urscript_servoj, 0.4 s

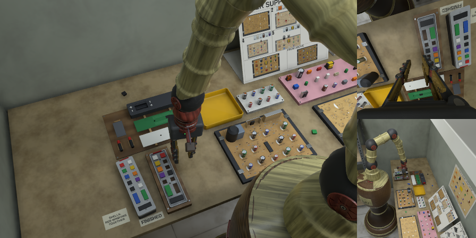R joints 34 11 53 103 3 13 31, 365 -220 89, 1 0 -100, 93 37 1, 34. Torso joints 270. Base. Camera 290 287 957, 11 -59 -80, -98 -21 2
servoj([0.5905, 0.1903, 0.9293, 1.7938, 0.0512, 0.2188, 0.5473])
rq_move(189)
set_torso([0.270])
set_base([0.000, 0.000, 0.0000])

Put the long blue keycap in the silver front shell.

servoj([0.7524, 0.2778, 0.9082, 1.6995, 0.0038, 0.2500, 0.5847])
set_base([0.000, 0.000, -0.0002])
